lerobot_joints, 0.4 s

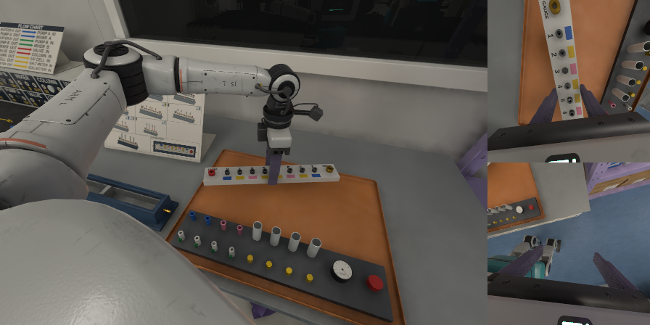R joints 4 133 28 108 -39 100 -148, 307 -316 405, 0 0 -100, 0 -100 0, 128. L joints 97 47 -102 90 -85 83 -5, 511 266 108, 0 0 -100, -74 -67 0, 56. Torso joints 354. Base. Head 40 42. Camera 134 54 530, 57 48 -67, 64 -77 0
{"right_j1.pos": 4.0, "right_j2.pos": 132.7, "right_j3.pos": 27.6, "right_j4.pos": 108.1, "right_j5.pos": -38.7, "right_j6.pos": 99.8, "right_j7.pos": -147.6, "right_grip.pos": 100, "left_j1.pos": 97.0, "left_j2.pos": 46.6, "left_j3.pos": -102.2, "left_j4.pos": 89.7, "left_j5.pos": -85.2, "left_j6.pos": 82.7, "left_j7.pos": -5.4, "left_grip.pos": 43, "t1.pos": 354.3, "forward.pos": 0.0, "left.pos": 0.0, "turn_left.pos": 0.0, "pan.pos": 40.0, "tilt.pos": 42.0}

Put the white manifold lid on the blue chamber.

{"right_j1.pos": 4.1, "right_j2.pos": 132.7, "right_j3.pos": 27.6, "right_j4.pos": 108.2, "right_j5.pos": -38.8, "right_j6.pos": 99.9, "right_j7.pos": -147.6, "right_grip.pos": 100, "left_j1.pos": 99.7, "left_j2.pos": 54.1, "left_j3.pos": -103.7, "left_j4.pos": 104.5, "left_j5.pos": -86.0, "left_j6.pos": 82.9, "left_j7.pos": 18.8, "left_grip.pos": 36, "t1.pos": 354.4, "forward.pos": 0.0, "left.pos": 0.0, "turn_left.pos": 0.0, "pan.pos": 39.9, "tilt.pos": 42.0}
